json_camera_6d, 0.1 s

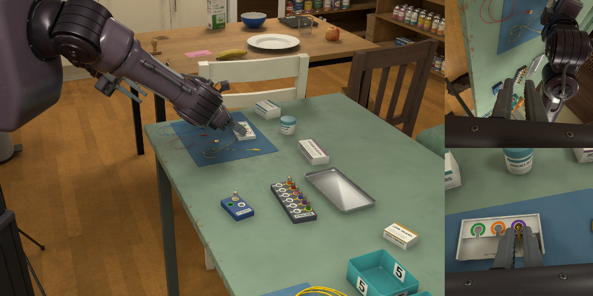R 61 -56 1590, 75 48 46, 23 46 -86, 9. L -236 -149 1455, 81 59 4, 59 -81 0, 14. Camera 731, -2 -88 -48
{"right": {"position": [0.061, -0.056, 1.590], "rotation": [0.623, -0.748, -0.231, 0.230, 0.457, -0.859], "gripper": 0.009}, "left": {"position": [-0.236, -0.149, 1.455], "rotation": [-0.027, -0.024, 0.999, 0.587, -0.810, -0.004], "gripper": 0.014}}

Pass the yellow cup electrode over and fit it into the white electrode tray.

{"right": {"position": [0.055, -0.073, 1.579], "rotation": [0.623, -0.747, -0.231, 0.230, 0.458, -0.859], "gripper": 0.010}, "left": {"position": [-0.236, -0.149, 1.455], "rotation": [-0.027, -0.024, 0.999, 0.587, -0.810, -0.004], "gripper": 0.014}}
